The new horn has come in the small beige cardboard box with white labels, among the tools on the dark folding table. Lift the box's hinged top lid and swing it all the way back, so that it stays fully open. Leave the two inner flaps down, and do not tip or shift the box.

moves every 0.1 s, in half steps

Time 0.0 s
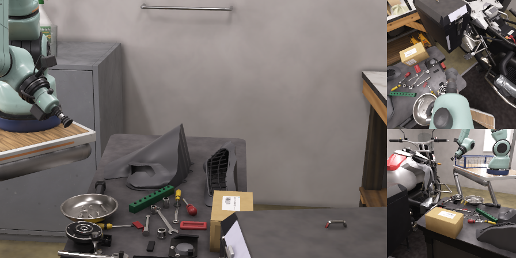C518 R434601559571555457456488411040e394485603

R499502501
R511508506501500501500
R531516512504500504500
R540520514503498506500e540502502
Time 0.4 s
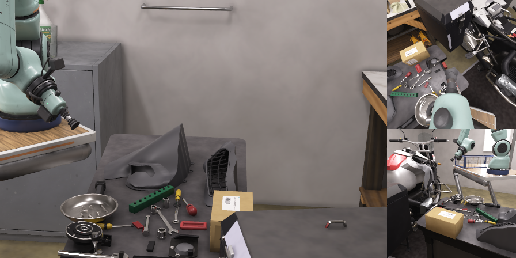C518 R439603561570558458456488411040e396485602

R539520513503498506500e565504508
R536520513504500504500e569504515
R535518514504500504500e555504515
R543522517504500507500e542504510
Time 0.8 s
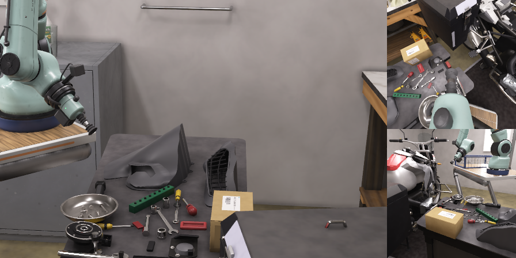C518 R448607564568562460457489410040e410487603

R563532524504498510500
R580540530508498512500
R584544532509498513500
R584544532508498514500
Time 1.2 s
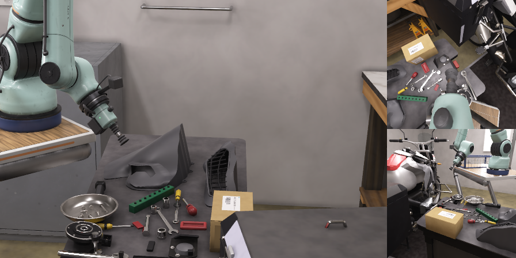C518 R466615570562570465459490409040e423490603

R582546530508498514500
R581546531509498513500
R581548531511498515500
R580550530509498516500e552530498
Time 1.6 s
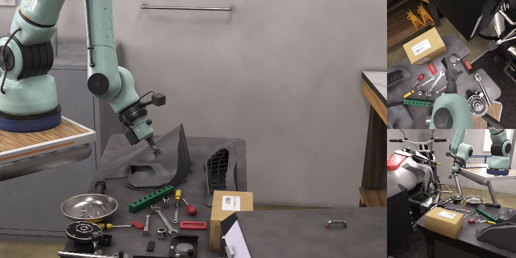C518 R485626577553580471462492408040e438497604

R580550530511498517500e552534498
R578552528511498517500e557538502
R578554528512496519500e555544495
R574554527512496519500
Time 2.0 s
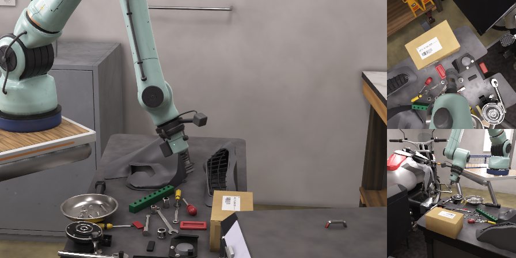C518 R503638583542589480465495406040e451506603

R568554524512498519500
R557550523513498518500
R545542519511498515500
R533534513508498512500
